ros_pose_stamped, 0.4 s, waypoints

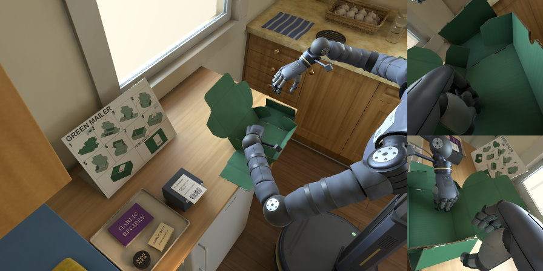R 507 -132 1092, 6 8 -99, 57 81 10, 53, tips 15 13 125, 21 81 125, 4 81 125, -13 82 122, -28 84 109. L 522 30 902, 9 -27 -96, -29 91 -28, 0, tips 21 -44 80, 19 -41 117, 6 -44 74, -10 -40 66, -23 -39 59. Base. Camera 210 882 1957, 38 -53 -76, -81 -58 0
right_pose: {position: {x: 0.5073, y: -0.1324, z: 1.0923}, orientation: {x: 0.301, y: 0.952, z: 0.049, w: 0.019}}
right_gripper: {position: 0.0529}
right_thumb: {thumb_x: 0.0153, thumb_y: 0.0128, thumb_z: 0.1245}
right_index: {index_x: 0.0208, index_y: 0.0807, index_z: 0.1250}
right_middle: {middle_x: 0.0043, middle_y: 0.0807, middle_z: 0.1250}
right_ring: {ring_x: -0.0125, ring_y: 0.0818, ring_z: 0.1217}
right_little: {little_x: -0.0277, little_y: 0.0838, little_z: 0.1089}
left_pose: {position: {x: 0.5225, y: 0.0300, z: 0.9015}, orientation: {x: -0.154, y: 0.978, z: -0.141, w: 0.023}}
left_gripper: {position: 0.0000}
left_thumb: {thumb_x: 0.0215, thumb_y: -0.0444, thumb_z: 0.0804}
left_index: {index_x: 0.0190, index_y: -0.0413, index_z: 0.1173}
left_middle: {middle_x: 0.0061, middle_y: -0.0441, middle_z: 0.0744}
left_ring: {ring_x: -0.0099, ring_y: -0.0401, ring_z: 0.0660}
left_little: {little_x: -0.0225, little_y: -0.0388, little_z: 0.0594}
base: {forward: 0.0000, left: 0.0000, turn_left: 0.000}

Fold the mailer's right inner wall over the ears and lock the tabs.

right_pose: {position: {x: 0.4952, y: -0.1200, z: 1.0818}, orientation: {x: 0.354, y: 0.934, z: 0.040, w: 0.012}}
right_gripper: {position: 0.0697}
right_thumb: {thumb_x: 0.0153, thumb_y: 0.0008, thumb_z: 0.1245}
right_index: {index_x: 0.0208, index_y: 0.0927, index_z: 0.1250}
right_middle: {middle_x: 0.0043, middle_y: 0.0931, middle_z: 0.1250}
right_ring: {ring_x: -0.0125, ring_y: 0.0938, ring_z: 0.1217}
right_little: {little_x: -0.0272, little_y: 0.0923, little_z: 0.1079}
left_pose: {position: {x: 0.5221, y: 0.0307, z: 0.8977}, orientation: {x: -0.154, y: 0.978, z: -0.139, w: 0.021}}
left_thumb: {thumb_x: 0.0214, thumb_y: -0.0436, thumb_z: 0.0802}
left_index: {index_x: 0.0186, index_y: -0.0369, index_z: 0.1186}
left_middle: {middle_x: 0.0061, middle_y: -0.0441, middle_z: 0.0743}
left_ring: {ring_x: -0.0097, ring_y: -0.0402, ring_z: 0.0664}
left_little: {little_x: -0.0224, little_y: -0.0388, little_z: 0.0600}
